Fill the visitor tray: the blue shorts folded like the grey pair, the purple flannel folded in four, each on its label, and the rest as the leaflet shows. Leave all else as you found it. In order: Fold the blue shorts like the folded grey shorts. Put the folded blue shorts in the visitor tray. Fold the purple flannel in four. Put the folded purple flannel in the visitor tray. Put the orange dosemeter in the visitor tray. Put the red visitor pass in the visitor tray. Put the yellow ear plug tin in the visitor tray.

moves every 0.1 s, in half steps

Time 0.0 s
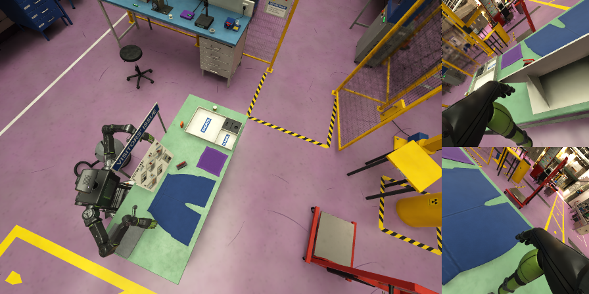C566 R382935273499600500599501488096t515488623i521606624m504606625r487607622l472604602e316922223 L354920449500600500401500511096t515512623i521394624m504394625r487393622l472396602e266908470

R499500497 L499498497
R496498485500502500500 L495498506500498500500
R489498463500506500500 L486498515500492500500
R480496439500510500500 L476498526500486500500
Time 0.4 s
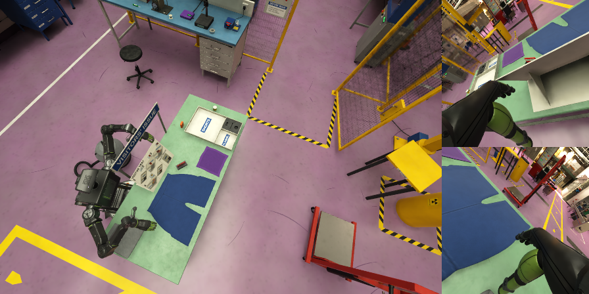C566 R381935268499600500599501485096t515488623i521606624m504606625r487607622l472604602e313923222 L352920452500600499400500507096t515512623i521394624m504394625r487393622l472396602e264908470

R474496421500514500500 L469496536500484500500
R468496414500516500500 L467496542500482500500
R467496413500516500500 L466498543502480501500
R464494414500516500500 L467500542502480501500
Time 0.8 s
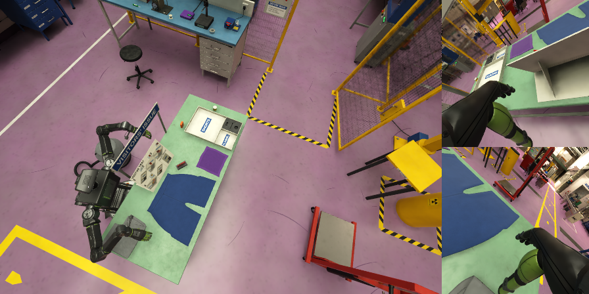C566 R374934250500600500596500474096t515488623i521606624m504606625r487607622l472604602e302924215 L345920461500600500400500493096t515512623i521394624m504394625r487393622l472396602e255907467

R463494415500516500500 L467500540500482500500
R460496416500518500500 L466498539500482500500
R457498419500518500500 L466498537502480501500
R454496420500518500500 L467500535502480501500
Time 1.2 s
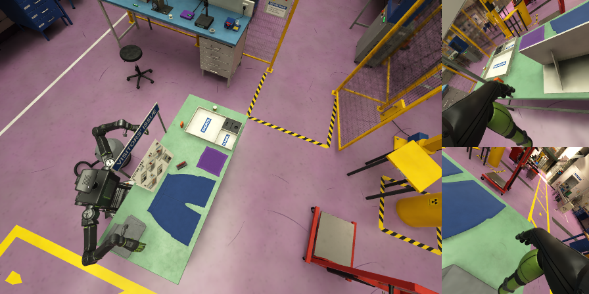C566 R365933232500600500592500461096t515488623i521606624m504606625r487607622l472604602e288925209 L337920469500600500402500479096t515512623i521394624m504394625r487393622l472396602e248907464

R453494422500518500500 L468500533502480501500
R451494423499518502500 L466500533500480500500
R447496426499518502500 L467500531500480500500
R443496430500520500500 L466500528502482501500
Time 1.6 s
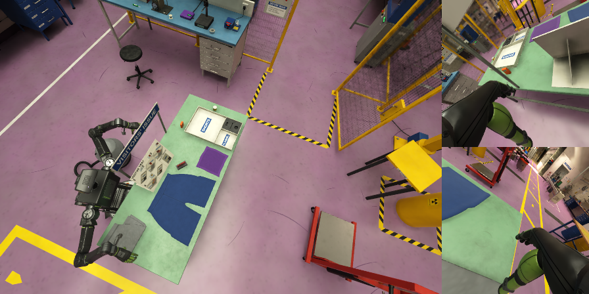C566 R354932216500600500586500449096t515488623i521606624m504606625r487607622l472604602e274925207 L329920476501600500406501465096t515512623i521394624m504394625r487393622l472396602e241907460

R439494433500522500500 L467500526502482501500e477504487
R436494436500522500500 L466500524500480500500e483518494
R433494441500522500500 L468500520500480500500e488528501
R429494450499524502500 L468502520501480503500e490528502
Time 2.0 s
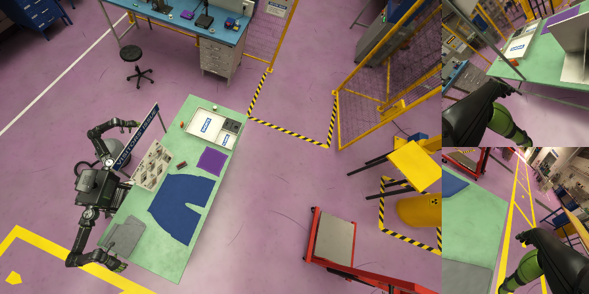C566 R339931203500600500576500435096t515488623i521606624m504606625r487607622l472604602e260925206 L322921481501600500412501452096t515512623i521394624m504394625r487393622l472396602e237910459

R423492456499526502500 L469502518501482503500e490530502
R422494460500526500500 L467502517500482500500e491530500
R418494463500524500500 L467500517500480500500e487522496
R416494466499524502500 L467502517500480500500e481510489
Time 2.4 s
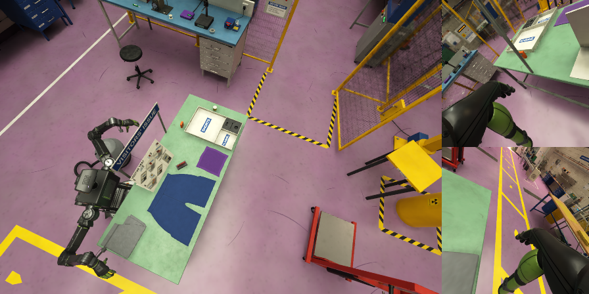C566 R321930194500600500563500422096t515488623i521606624m504606625r487607622l472604602e246926209 L314921485501600500420501439096t515512623i521394624m504394625r487393622l472396602e235916459

R415494470499524502500 L468502516500480500500e481512489
R416494475500522500500e431498529 L468504516501480503500e488524497
R413494478500520500500e415480539 L468504516501480503500e493520497
R414494481499520502500e406464552 L468504516500482500500
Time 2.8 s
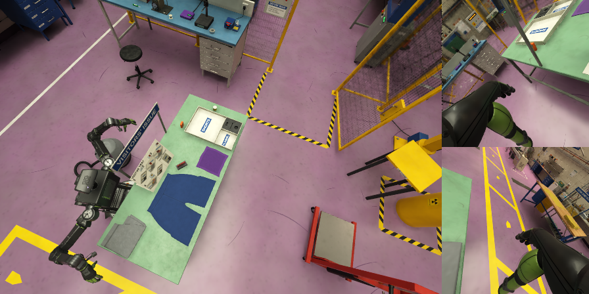C566 R302929189501600500549500413096t515488623i521606624m504606625r487607622l472604602e230925215 L306922488500600500430500428096t515512623i521394624m504394625r487393622l472396602e232919457

R413494482499520502500e411460559 L466504515500482500500
R411494486500520500500e426476557 L467504513500480500500
R412494489500520500500 L469504514500480500500e486510489
R413494491502518501500 L470504512500482500500e493524497
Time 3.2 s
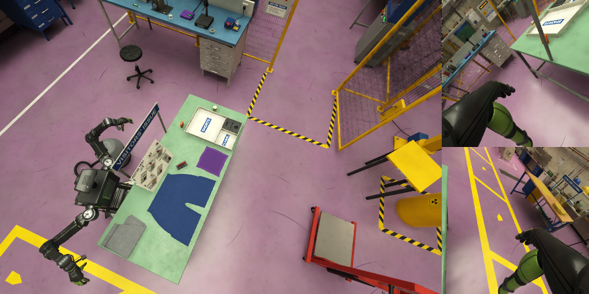C566 R283928186500600500536500407096t515488623i521606624m504606625r487607622l472604602e214920227 L299923491501600500441501419096t515512623i521394624m504394625r487393622l472396602e228921454

R414494494502518501500 L470506512499482502500e493524497
R411494497500518500500 L469506509499480502500
R410496498499518502500e459518547 L467506508502480501500
R413494500499518502500e467522540 L468504507502482501500
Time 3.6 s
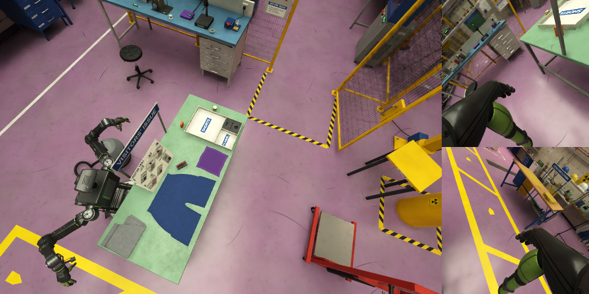C566 R263927185500600500523500403096t515488623i521606624m504606625r487607622l472604602e204923236 L291925493500600500454501411096t515512623i521394624m504394625r487393622l472396602e226924452

R425496504500516500500e474522534 L473504505500484500500
R440496504500512500500 L479502506500486500500
R453496506502508501500 L485502504500488500500e494512495
R470496503501506503500 L490502502e500514500
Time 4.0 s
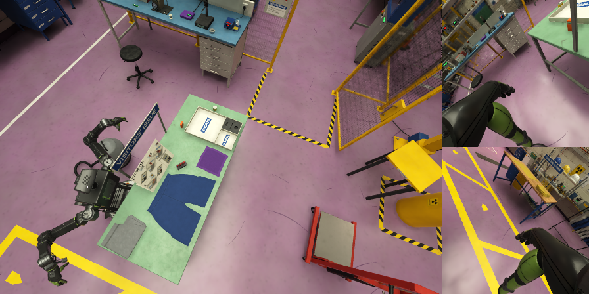C566 R250926187500600500515500401096t515488623i521606624m504606625r487607622l472604602e199926243 L286926494501600500462500407096t515512623i521394624m504394625r487393622l472396602e223925450

R488498501
hold
R503498499500500500500
L503498499
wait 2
R504498500 L503498499
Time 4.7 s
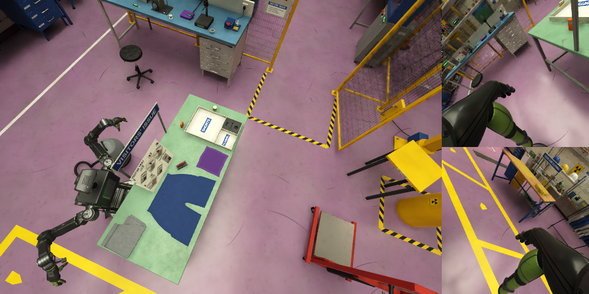C566 R249926187500600500514500401096t515488623i521606624m504606625r487607622l472604602e199926244 L286926494501600500462500407096t515512623i521394624m504394625r487393622l472396602e223926451

hold
L504498500
hold
hold
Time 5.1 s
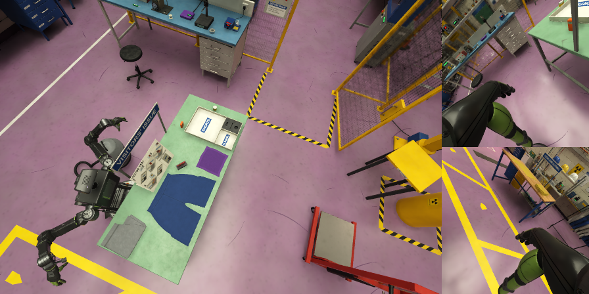C566 R249926187500600500514500401096t515488623i521606624m504606625r487607622l472604602e199926244 L286926494500600500462500407096t515512623i521394624m504394625r487393622l472396602e224926451

R503498499 L502496501
R503488499e499492502 L501488498e497488496
R503472499e499476502 L501472498e497472496
R503456499e499462502 L503456499e498460499
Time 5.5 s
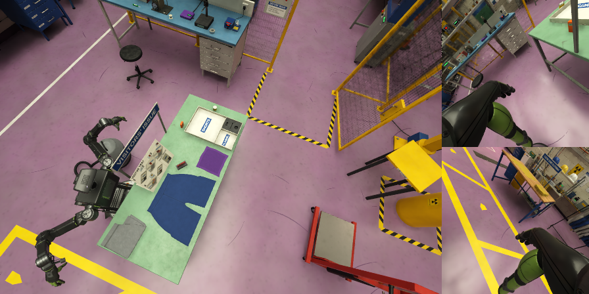C566 R249922186500600500514500401096t515488623i521606624m504606625r487607622l472604602e199923243 L286921494500600500462500407096t515512623i521394624m504394625r487393622l472396602e224923451

R503448499e499454502 L504448502e502454501
R502454501e498460504 L502456501e500460500
R502458501e498462504 L500458500e498462499
R502458501e497460505 L501458498e496458498
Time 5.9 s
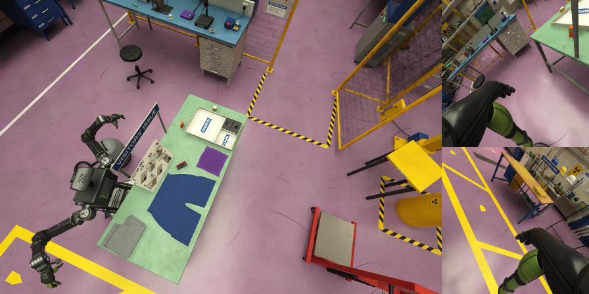C566 R249912186500600500514500401096t515488623i521606624m504606625r487607622l472604602e199913243 L286911494500600500462500407096t515512623i521394624m504394625r487393622l472396602e224913451

R503466499e495466506 L503466499e495464496
R503482499e495484506 L503482499e497482496
Le495496496
hold
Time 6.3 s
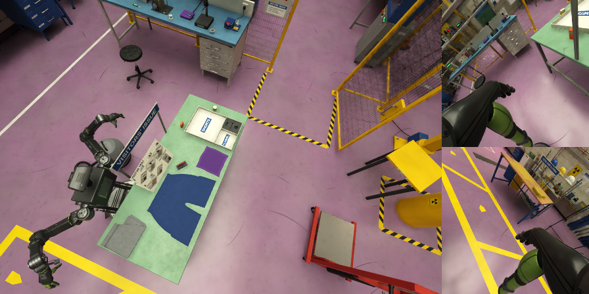C566 R249909186500600500514500401096t515488623i521606624m504606625r487607622l472604602e199909244 L286908494500600500462500407096t515512623i521394624m504394625r487393622l472396602e224909451

hold
hold
hold
B500506494
B500518483
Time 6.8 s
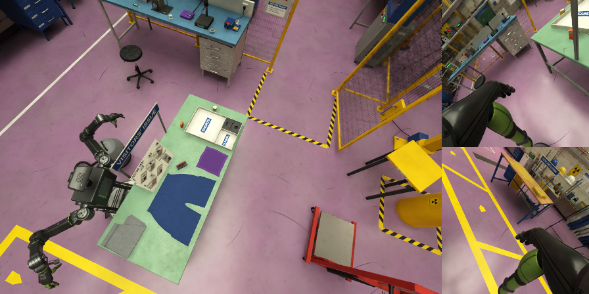C566 R249909187500600500514500401096t515488623i521606624m504606625r487607622l472604602e199908245 L287908494500600501462501408096t515512623i521394624m504394625r487393622l472396602e224908452

L504502506 B500533469
B501545458
B501553451
B502556448
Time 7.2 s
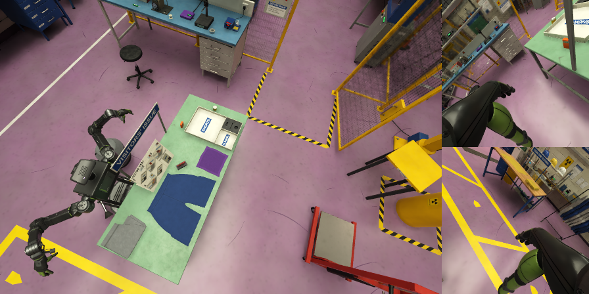C566 R234908208500600500502500400096t515488623i521606624m504606625r487607622l472604602e191908270 L307908509501600500452500412096t515512623i521394624m504394625r487393622l472396602e240909473

B502555448
B502548454
B501537464
B500524477
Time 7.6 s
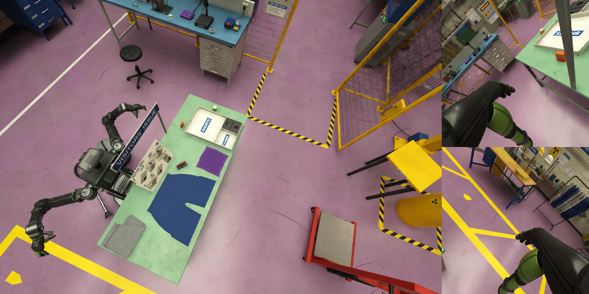C566 R220908234500600500488500401096t515488623i521606624m504606625r487607622l472604602e185908301 L334909522500600500440500420096t515512623i521394624m504394625r487393622l472396602e262908495

B500511490
B500508499
B500516501
B500530500
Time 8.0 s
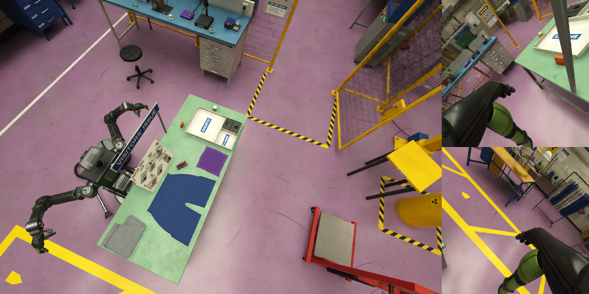C566 R218910237500600501487501401096t515488623i521606624m504606625r487607622l472604602e186909308 L337907523501600501439501421096t515512623i521394624m504394625r487393622l472396602e266908501

B500543500
B500552500
B500558499
B500560499
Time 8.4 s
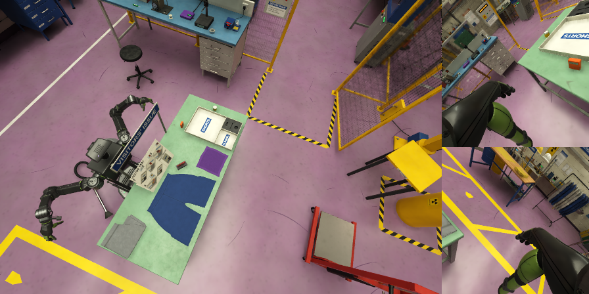C566 R227908259500600500486500401096t515488623i521606624m504606625r487607622l472604602e194908328 L347909545501600500439500421096t515512623i521394624m504394625r487393622l472396602e274908520

B500559500
B500555500
B500547500
B500539500
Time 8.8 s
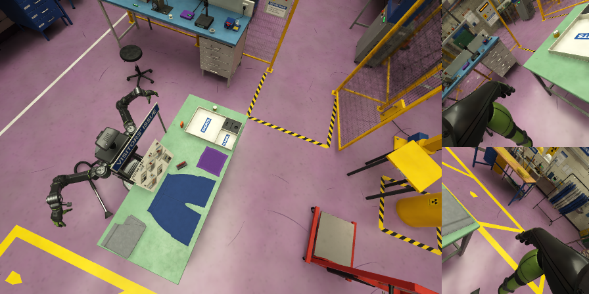C566 R236908281500600500486500401096t515488623i521606624m504606625r487607622l472604602e203908349 L356909567500600500439500421096t515512623i521394624m504394625r487393622l472396602e283908542

B500528500
B500515500
hold
hold
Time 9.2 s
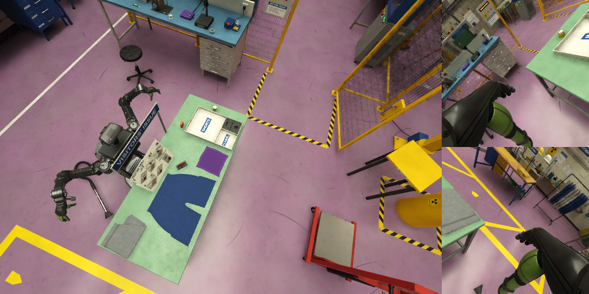C566 R239908288500600500486500401096t515488623i521606624m504606625r487607622l472604602e206909356 L359908574500600500438500421096t515512623i521394624m504394625r487393622l472396602e286908549

hold
hold
hold
hold
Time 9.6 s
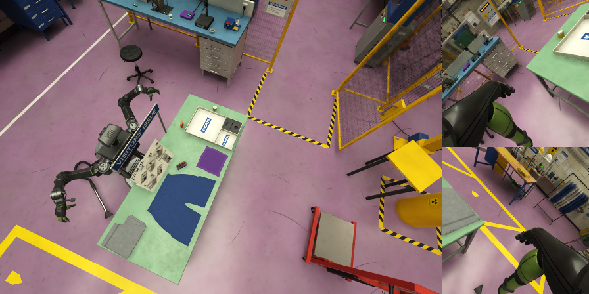C566 R239908287500600500487500401096t515488623i521606624m504606625r487607622l472604602e206908356 L358908573501600500439500421096t515512623i521394624m504394625r487393622l472396602e286908549

hold
hold
hold
B500503500
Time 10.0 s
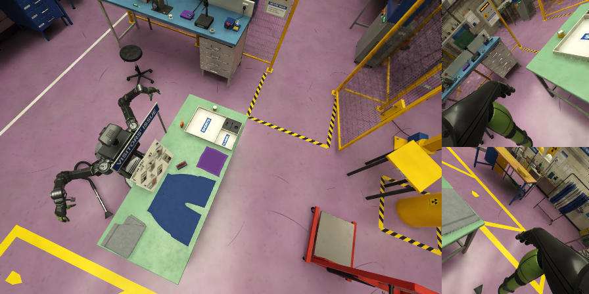C566 R239908288500600500486500401096t515488623i521606624m504606625r487607622l472604602e206908356 L359908574501600500439500421096t515512623i521394624m504394625r487393622l472396602e286908549

B500510500
B499522500
B499534501
B499544501
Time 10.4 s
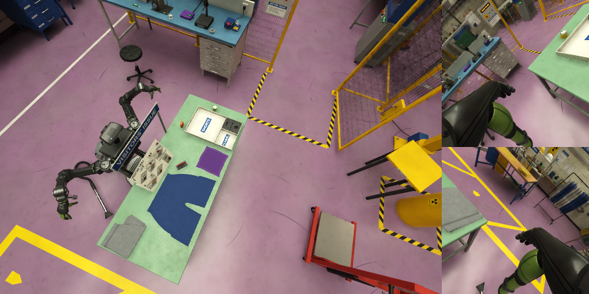C566 R242909294500600501487501401096t515488623i521606624m504606625r487607622l472604602e209908364 L361907580501600501439501421096t515512623i521394624m504394625r487393622l472396602e289908557

B499551501
B498557500
B498561501
B498563501
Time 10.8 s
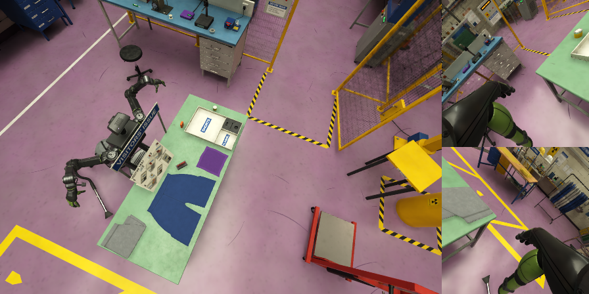C566 R251909317500600500487500401096t515488623i521606624m504606625r487607622l472604602e218908386 L370908604501600500439501421096t515512623i521394624m504394625r487393622l472396602e297908579

B498561501
B498558501
B499553501
B499545501
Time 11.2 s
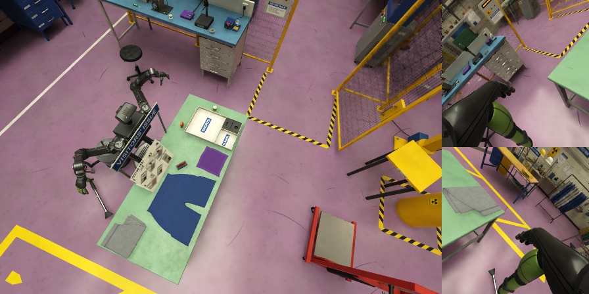C566 R261908342500600500487500401096t515488623i521606624m504606625r487607622l472604602e227908410 L378908629500600500439500421096t515512623i521394624m504394625r487393622l472396602e306908603

B499535500
B499525500
B500513500
B500506501
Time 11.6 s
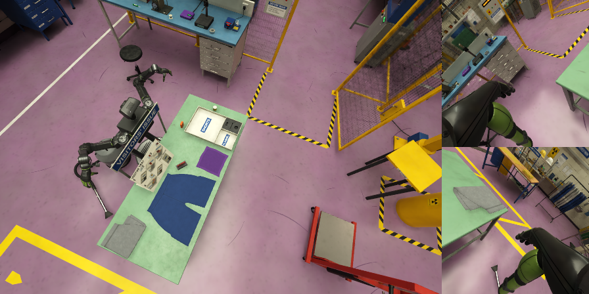C566 R265908353500600500487500401096t515488623i521606624m504606625r487607622l472604602e231909420 L382909640500600500439500421096t515512623i521394624m504394625r487393622l472396602e310908614

B498508500
B495516500
B493526500
B491535500
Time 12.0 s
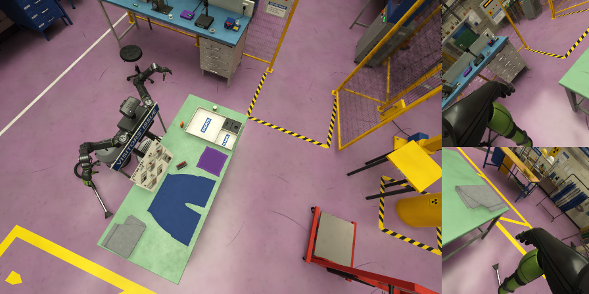C566 R265909357500600501487501401096t515488623i521606624m504606625r487607622l472604602e232908427 L382907644501600501439501421096t515512623i521394624m504394625r487393622l472396602e311908620

B489542500
B487549500
B486554500
B484559500
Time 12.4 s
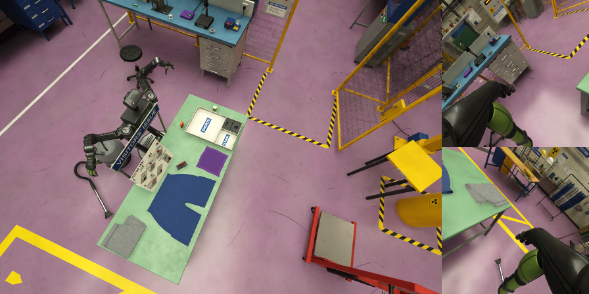C566 R268909379500600500487500401096t515488623i521606624m504606625r487607622l472604602e235908448 L386908666501600500439501421096t515512623i521394624m504394625r487393622l472396602e314908641

B483562500
B483566500
B483567500
B483567500
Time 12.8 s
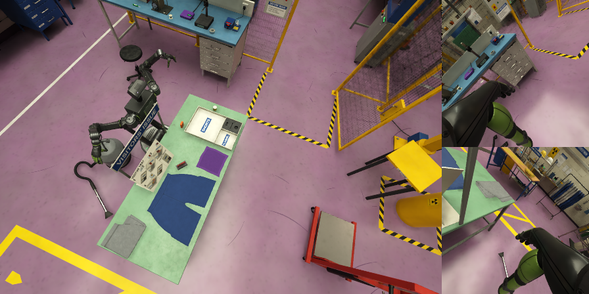C566 R272908408500600500487500401096t515488623i521606624m504606625r487607622l472604602e239908476 L389908695501600500439501421096t515512623i521394624m504394625r487393622l472396602e317908669

B483565500
B483562500
B484559500
B486553500
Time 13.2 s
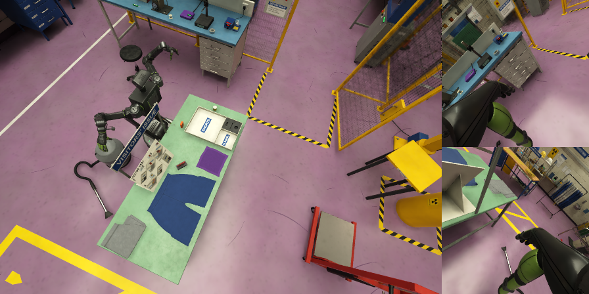C566 R276908436500600500487500401096t515488623i521606624m504606625r487607622l472604602e242908504 L393908723500600500439500421096t515512623i521394624m504394625r487393622l472396602e321908697

B488547500
B489541500
B491533500
B493526500
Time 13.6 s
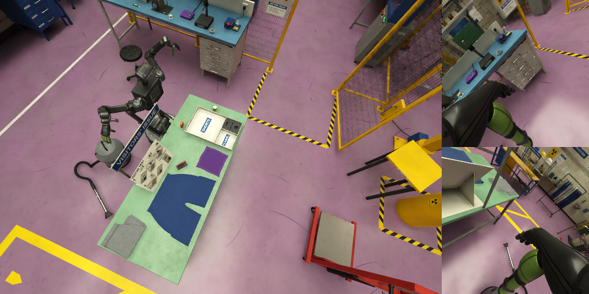C566 R279908455500600500487500401096t515488623i521606624m504606625r487607622l472604602e245908522 L396908742500600500439500421096t515512623i521394624m504394625r487393622l472396602e323908716

B496517500
B498508500
B499505500
B499512500
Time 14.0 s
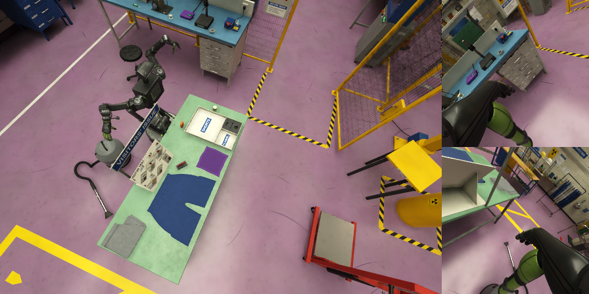C566 R279908459500600500487500401096t515488623i521606624m504606625r487607622l472604602e246908528 L396908746501600500439500421096t515512623i521394624m504394625r487393622l472396602e324908721

B498524499
B497536498
B496545497
B496552496
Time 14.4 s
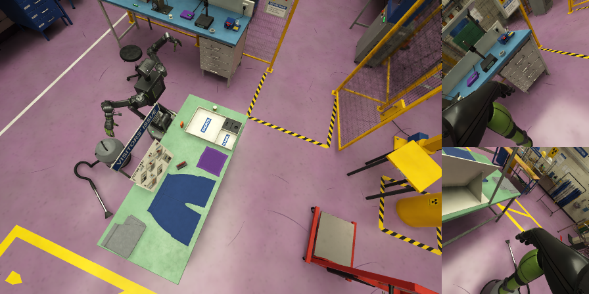C566 R282908473500600500487500401096t515488623i521606624m504606625r487607622l472604602e249908542 L401908759501600500439500421096t515512623i521394624m504394625r487393622l472396602e329908734

B496558496
B495562496
B495563496
B495562496
